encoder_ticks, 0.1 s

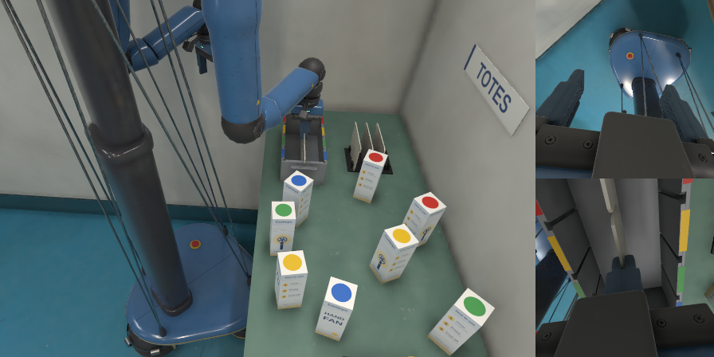R joints -14 -4 99 0 -95 -31, 405 -136 100, 0 0 -100, 71 -71 0, 2. L joints 0 -21 132 0 -111 0, 295 215 199, 0 0 -100, 0 -100 0, 94. Torso joints 831. Base. Camera -313 -738 806, 49 52 -70, 75 -66 3
1889,2008,3172,2045,964,1694,2,2047,1810,3550,2049,784,2048,94,831,0,0,2048

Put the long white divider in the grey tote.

1888,2007,3173,2046,964,1695,22,2047,1810,3550,2049,784,2048,94,831,0,0,2048
